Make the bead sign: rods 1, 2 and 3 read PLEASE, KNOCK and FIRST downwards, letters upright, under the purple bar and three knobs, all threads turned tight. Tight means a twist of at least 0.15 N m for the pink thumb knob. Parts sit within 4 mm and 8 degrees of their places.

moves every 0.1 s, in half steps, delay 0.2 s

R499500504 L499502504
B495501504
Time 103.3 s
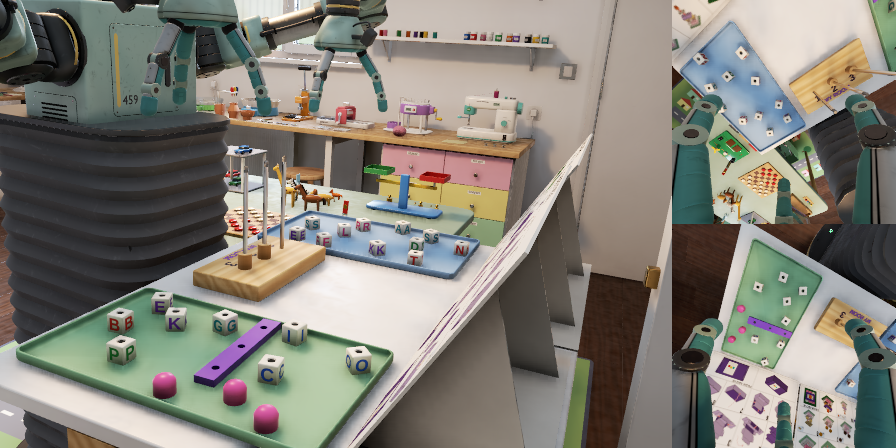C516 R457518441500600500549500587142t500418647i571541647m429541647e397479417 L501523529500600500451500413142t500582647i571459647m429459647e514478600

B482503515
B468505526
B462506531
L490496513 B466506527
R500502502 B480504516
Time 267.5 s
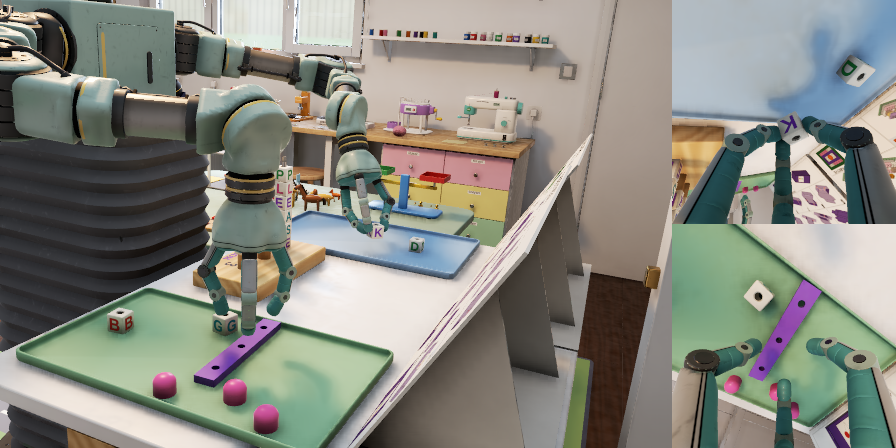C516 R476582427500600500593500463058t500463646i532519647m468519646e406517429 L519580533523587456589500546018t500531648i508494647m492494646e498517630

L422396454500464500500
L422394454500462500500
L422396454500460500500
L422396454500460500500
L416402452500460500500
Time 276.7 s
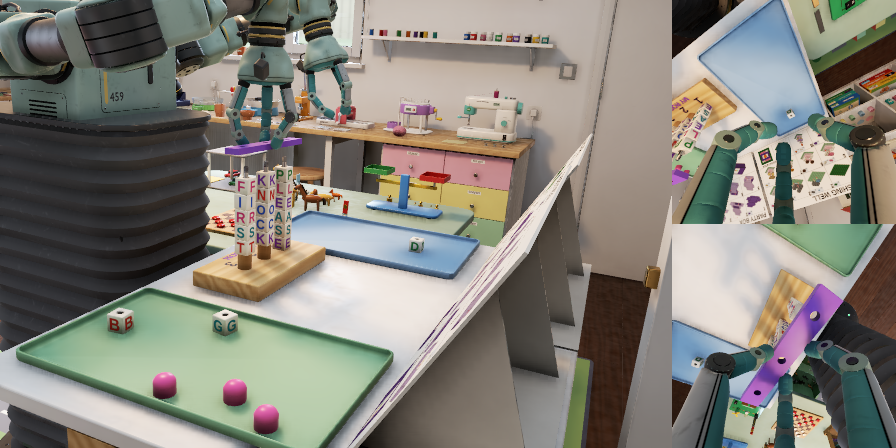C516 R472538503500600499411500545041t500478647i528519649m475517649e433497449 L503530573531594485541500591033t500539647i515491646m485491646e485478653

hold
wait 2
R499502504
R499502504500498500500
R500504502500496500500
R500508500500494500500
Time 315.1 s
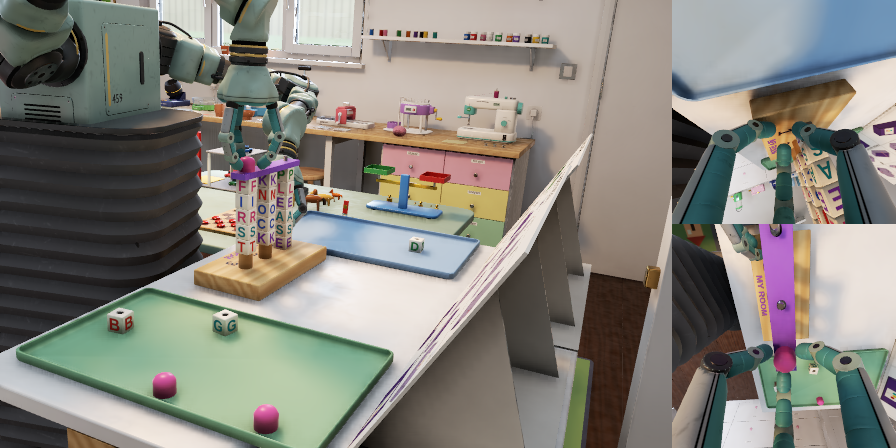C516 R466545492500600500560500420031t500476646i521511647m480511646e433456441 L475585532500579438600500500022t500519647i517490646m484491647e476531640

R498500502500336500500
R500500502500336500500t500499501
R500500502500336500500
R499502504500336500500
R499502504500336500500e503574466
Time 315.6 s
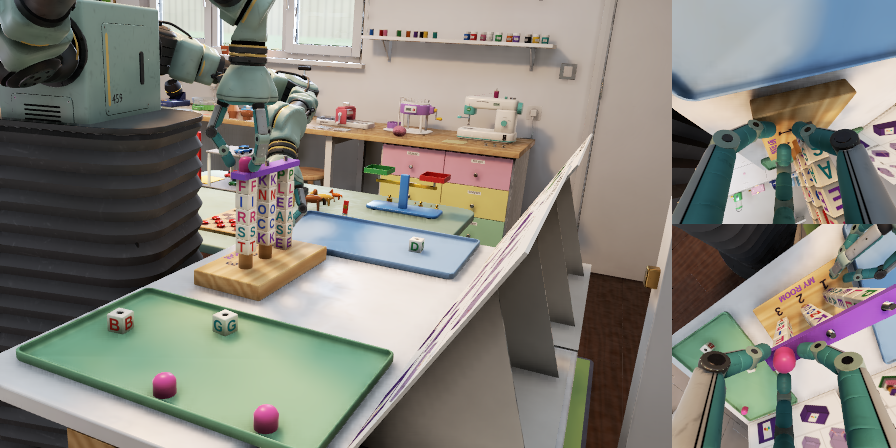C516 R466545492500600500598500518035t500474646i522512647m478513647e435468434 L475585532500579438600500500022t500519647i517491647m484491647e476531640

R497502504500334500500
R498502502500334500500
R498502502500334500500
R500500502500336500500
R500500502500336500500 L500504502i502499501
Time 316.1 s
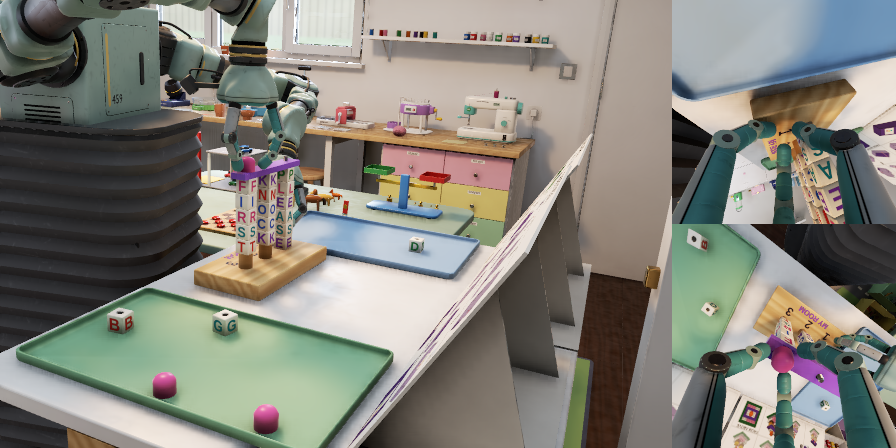C516 R466545492500600500526500597036t500474647i523513647m478513647e438480430 L475585532500579439600500500022t500519647i516491646m484491647e476531640

R499500504500336500500e502566484 L500506502
R497502504500336500500
R499502504500336500500 L500508502
R500502502500336500500e503570492 L498508502
R500502502500334500500 L498510502i504500502
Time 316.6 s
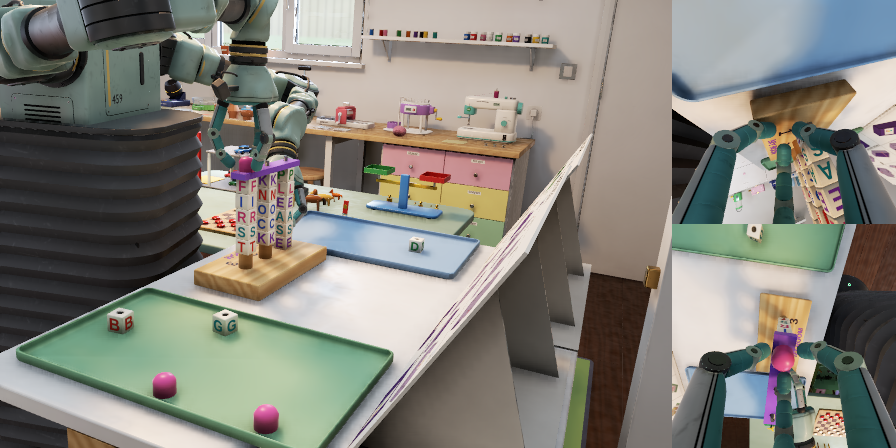C516 R466545492500600500433500574036t500474647i523513647m478513647e441492429 L475585532500579438600500500022t500519647i516490646m484491647e476531640

R500502502500334500500 L498510502
R499502504500344498500 Li505499502
R497500504500386498500 L500510500i506499503
R497500504500434500500 Li507498503
Li508498503
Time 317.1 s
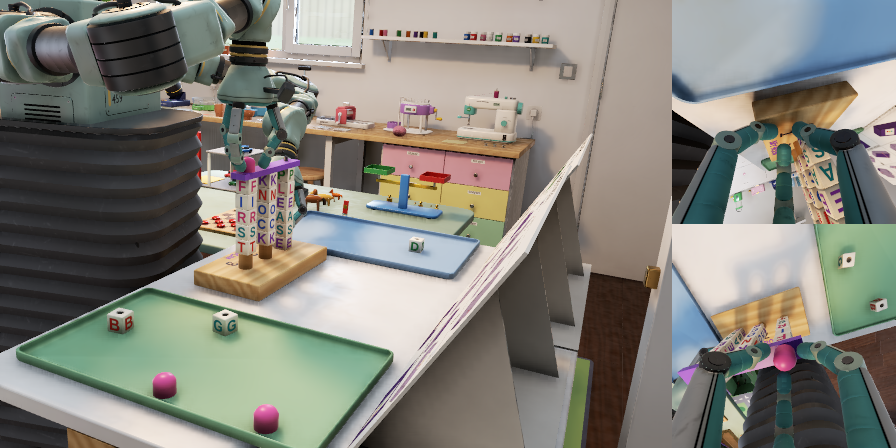C516 R466545492500600500408500461036t500474647i523513647m478513647e444503431 L475586532500579438600500500020t500519647i513491646m484491647e476531640

Li509498503
R500502502500498500500 Li510497503
Li511497504
Li512497504
Rt500505500i496498500m504497500 Li513497504
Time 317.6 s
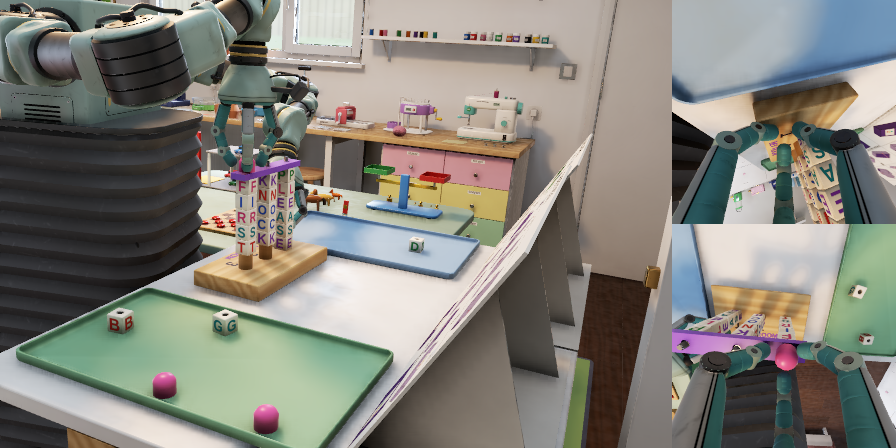C516 R466545492500600500423500436036t500474647i522513647m478513647e444506431 L475586532500579438600500500019t500519647i513492645m484491647e476532640

R499502504500502500500t500506500i495498500m505497500
R499502504500504500500t500506500i495498500 Li514496504
R499502504500506500500i499499499 Li514496505
R497500504500514500500t500505497i492495496m507496496e482492481 Li515496505
R497500504500546500500t500512494i483490491m516491491 Li515496505
R497500504500586500500t500512494i482490491m515491491 Li516496505
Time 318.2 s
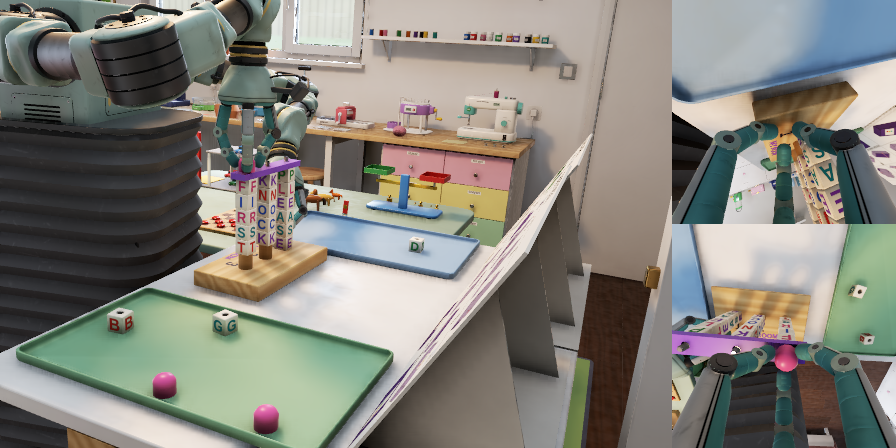C516 R466545492500600500422500437026t500480647i520512647m482510647e444506431 L475586531500579438600500500020t500519647i514492645m484491647e476532639

R499500504500616500500t500513493i479490489m515491491 L497510504i516495505
R499500504500632500500t500513493i479490489m515491491
R499500504500638500500 Li517495505
R497500504500640500500m516492491e476458484
R497500504500640500500 Li518495505
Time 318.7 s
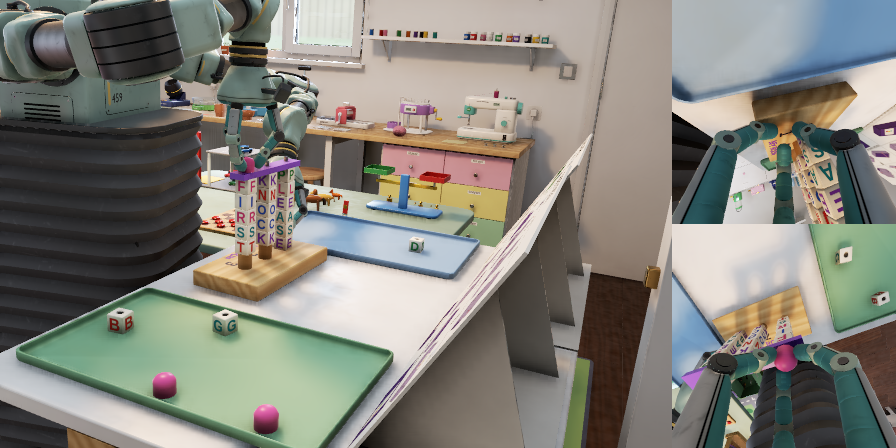C516 R466545492500600500401500487021t500482645i519510646m486508645e443498430 L475586531500579438600500500020t500519647i514491646m484491647e476531640

R497500504500638500500 Li518494505
R500500502500638500500t500516492i477488486m518490489 Li519494505
R499500504500640500500t500518491i474487484m521489487
R499500504500640500500t500520489i472486481m523488484
R497500504498640500500i472486482m523488485 Li519494506
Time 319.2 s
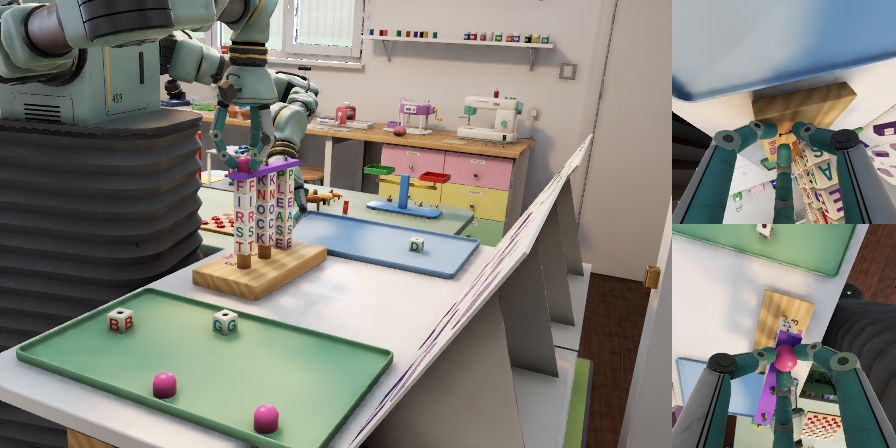C516 R466545492500600500431500573020t500482645i519509646m486508645e440488429 L475586531500579438600500500021t500519647i515491646m484491647e476531640

R499498504498640500500m522488485e477460493
R499498506500640500500 Li519493506
R499500506500640500500 Li520493505
R499500506500638500500
R501500506500626500500
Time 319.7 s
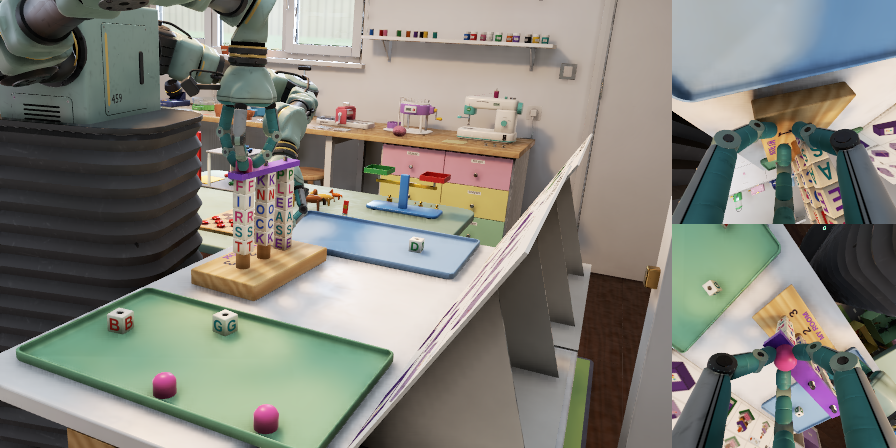C516 R466545491500600500519500598020t500482645i519508646m486507644e438479431 L475585531500579438600500500021t500519647i515491646m484491647e476531640

R501500506500612498500e482478495 Li520492505
R501500506500602498500
R501500506500596500500
R501502506500596500500i471488482
R501502506500592500500m521486486
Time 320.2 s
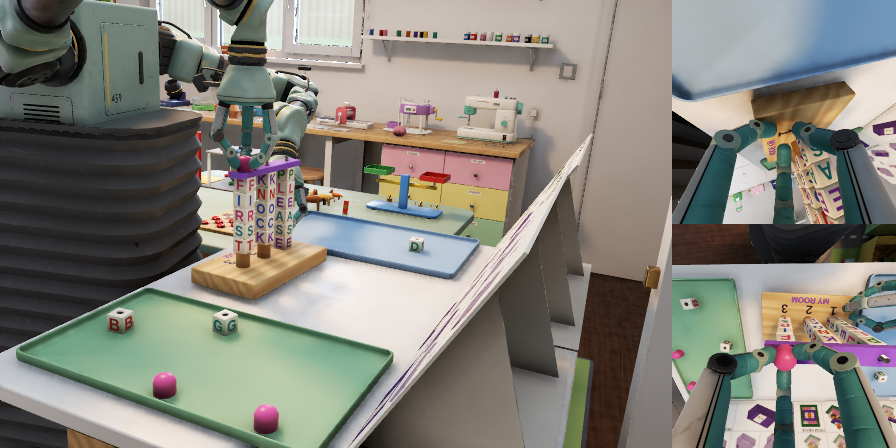C516 R465545491500600500586500552020t500482645i519508646m487508644e436471433 L475585531500579438600500500021t500519647i516492646m484491647e476531640

R503502507500576498500 Li520491505
R503502507500556498500i470490482
R503502507500542500500
R503502507500536500500i470491482m520484485
R499502504500498500500 L500502502i520490505
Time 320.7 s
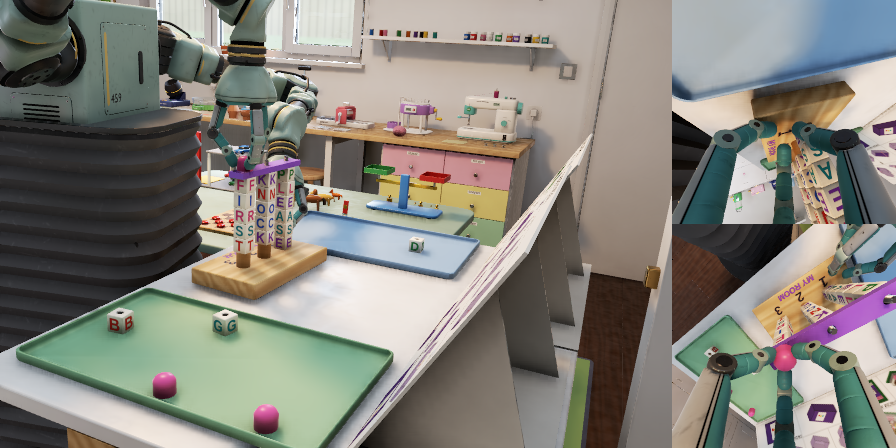C516 R465545491500600500600500497020t500482645i519507645m487509645e435465435 L475585531500579438600500500021t500519647i516491646m484491647e476531640

hold
hold
hold
Li516492504
L497508506i515493504
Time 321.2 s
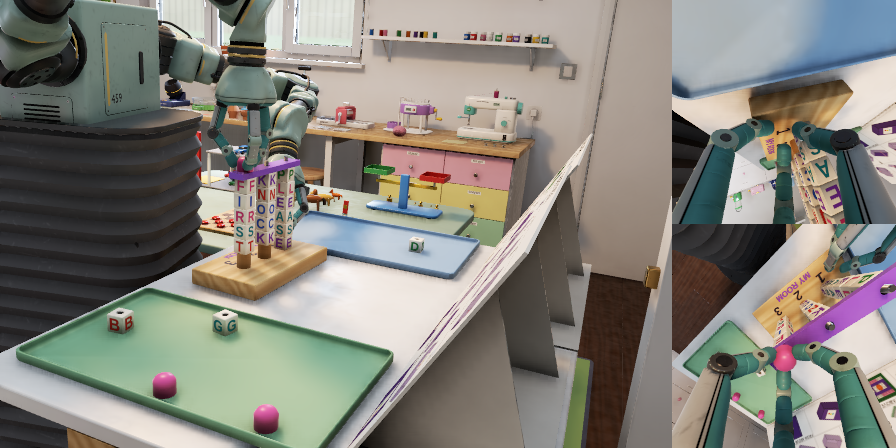C516 R465545491499600500600501491020t500482645i518508645m486508645e434464435 L475585531500579438600500500024t500519647i519490647m484491647e476531639

Li514493504
R499498504500508500500 Li513494504
R499498504500522500500 Li512495503
R499498504500526500500t501520489i470490482m520484485
Li511496503
Li510496503
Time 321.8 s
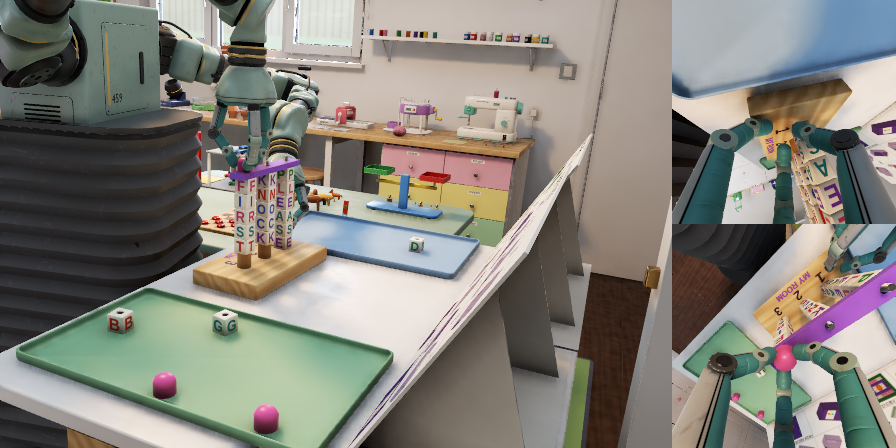C516 R465545491499600500600501491020t500482645i518508646m486508645e434464436 L475584531500579438600500500025t500519647i520488648m484491647e476530640

Rt501520489i469491481 Li509496503
hold
Li508497502
Rt501519490i470490482m520485486 Li507497502
Rt500509495i485495493m509492494
R500500502498504500500t500499500i500500501m500500501 Li507497502
Rt500498500i501501500m499501500 Li506497502
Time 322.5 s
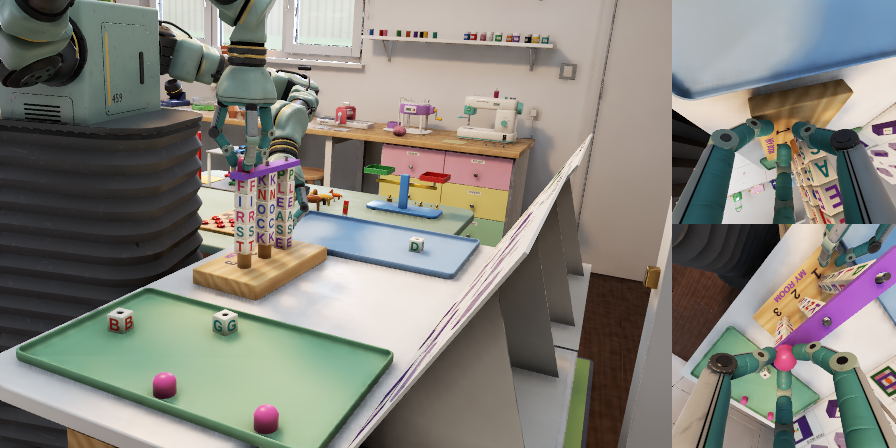C516 R465545491499600500598501482020t500482645i519508646m486508645e434463436 L475585532500579439600500500024t500519647i519489648m484491647e476530640

R500500502498502500500t500498500i502502500m498501500 Li506498502
R500494502500500500500t500497500i502503499m497501499 Li505498502
R500484502t500495500i503504500m494503500
R498464498t500495501m494503501 Li505498502
R499444492m495503501 Li504499502
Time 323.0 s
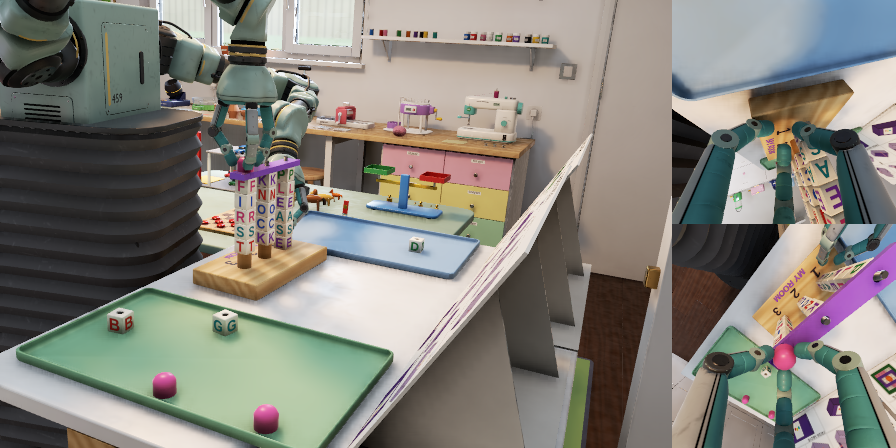C516 R465544491500600500598500481027t500478646i522510646m483510645e434463436 L475585532500579439600500500023t500519647i518489647m484491647e476530640

R505454464500498500500 Li504499501
R511490427500494500500t500499500i500501500
R515532393500492500500 Li504499501
R518558373500490500500t500499500
R521568368498490500500m499500500 Li504499501
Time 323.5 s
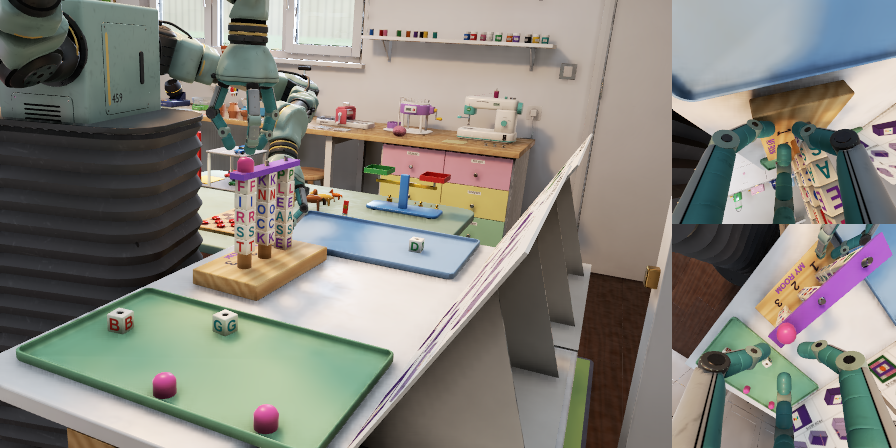C516 R467538485500600500598500482037t500474646i523513646m478513646e429460433 L475585532500579438600500500023t500519647i517490647m484491647e476531639

R519570367498488500500
R515572367498488500500 Li503500501
R507572366498488498500
R497574366498488498500
R487574367498488498500
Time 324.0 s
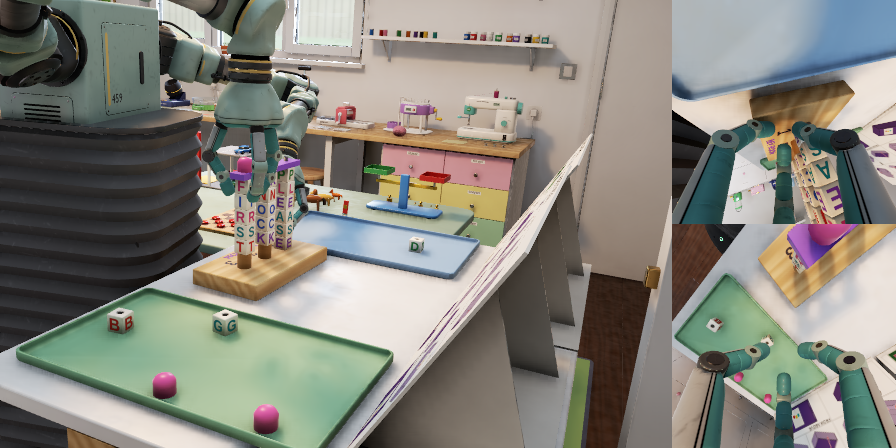C516 R471551458500600500599500490037t500473646i523513646m477513646e419475418 L475585531500579439600500500023t500519647i517490647m484491647e476531640

R476574369498488500500
R466574372498488500500
R457572375498488500500 Li503500501
R451572376498488500500
R449570378500488500500
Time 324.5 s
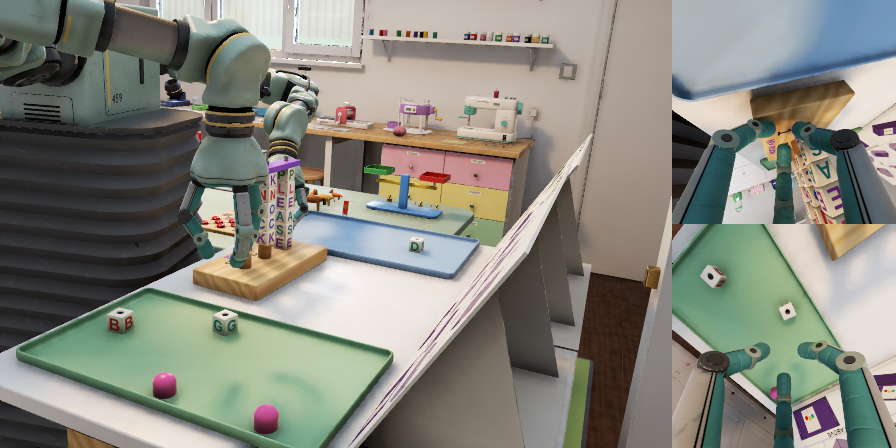C516 R469564434500600500600500498038t500473646i523513646m477513646e406490408 L475585531500579439600500500022t500519647i517490647m484491647e476531640

R449570379500490500500 Li502500501
R455562394500492500500
R463548418
R475530448
R486516474
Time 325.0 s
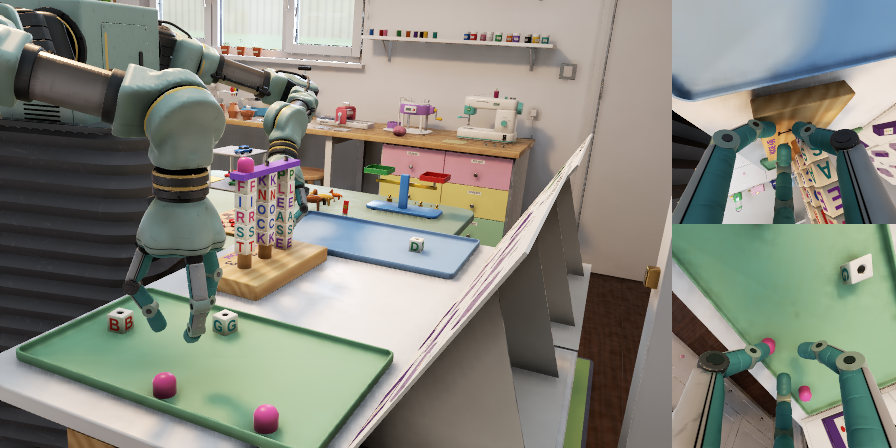C516 R459579408500600501600500505038t500473646i523513646m477513646e392500404 L475585531500579439600500500022t500519647i517491647m484491647e476531640

hold
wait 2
R497502504
R495514503t500502499i497499499m502499499
R493528503498502500500t500510497i488494496m512494496
R493544503t500502500i498499500m502499500
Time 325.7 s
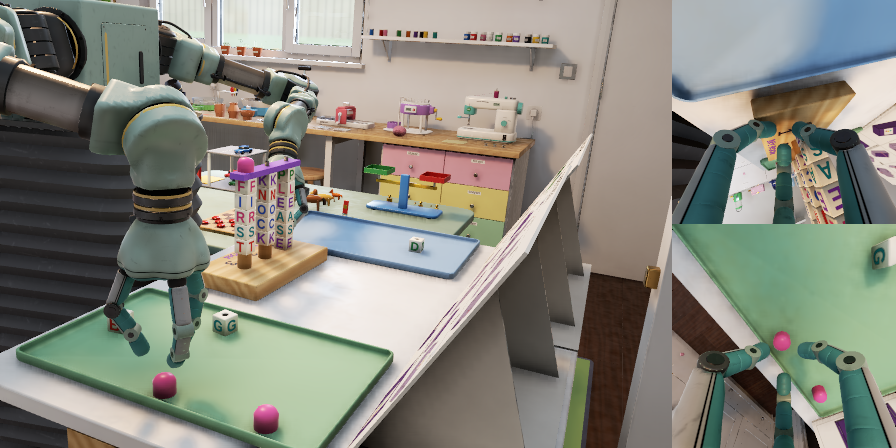C516 R457582403500600500600500506038t500473646i523513646m477513646e389503403 L475585531500579438600500500022t500519647i516491647m484491647e476531640

R495554503t500509497i489494495m511494495 Li503499501
R495550503500502500500t500497502i503502502m496502502
R497540504i504502502
R497524504
Li503498501
